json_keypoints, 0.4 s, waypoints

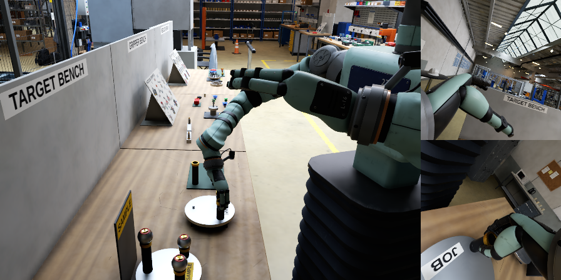R 381 -193 86, 1 0 -100, 2 100 0, 18, tips 14 23 104, 20 53 105, 5 53 105. L 481 241 569, 19 -96 -23, -92 -10 -38, 81, tips 13 10 103, 18 -89 104, 3 -89 105. Base. Camera 678 619 672, -28 -88 -39, -96 29 2
{"right": {"points": [379.6, -193.2, 206.1, 380.9, -212.0, 86.1, 381.7, -174.4, 86.1], "thumb": [13.7, 22.8, 104.2], "index": [20.5, 53.0, 104.7], "middle": [4.8, 53.0, 104.8]}, "left": {"points": [458.5, 355.5, 595.9, 435.1, 236.0, 550.0, 527.9, 245.7, 587.8], "thumb": [12.7, 10.3, 103.3], "index": [17.8, -89.0, 104.3], "middle": [3.4, -89.5, 105.3]}, "base": [0.0, 0.0, 0.000]}

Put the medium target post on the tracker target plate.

{"right": {"points": [380.0, -191.6, 204.4, 373.5, -199.4, 84.2, 391.9, -185.2, 84.6], "thumb": [14.3, 36.8, 100.1], "index": [19.3, 46.9, 102.9], "middle": [4.5, 43.0, 100.5]}, "left": {"points": [459.4, 354.8, 595.9, 436.1, 235.4, 549.8, 528.8, 245.1, 587.7]}, "base": [-0.2, 0.3, 0.000]}
